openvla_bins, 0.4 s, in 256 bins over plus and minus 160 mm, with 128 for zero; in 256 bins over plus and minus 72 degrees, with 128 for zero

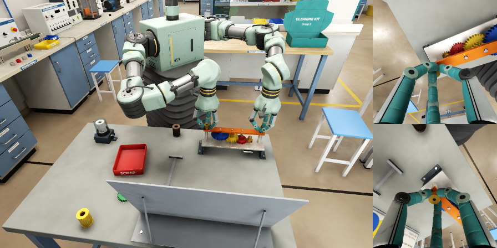R 85 1 899, 3 79 62, 98 -13 13, 17, tips 0 -16 145, 13 5 146, -12 15 147. L 305 13 860, 3 80 60, -100 2 2, 8, tips 0 17 147, 12 6 145, 5 -3 139. Base. Camera 687, -3 -79 -61

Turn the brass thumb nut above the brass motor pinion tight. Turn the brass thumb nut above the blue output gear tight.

128 128 128 128 128 128 42 127 110 136 153 130 139 109 155 145 128 128 128 128 128 128 127 128 147 128 143 116 128 95 114 126 128 128 128
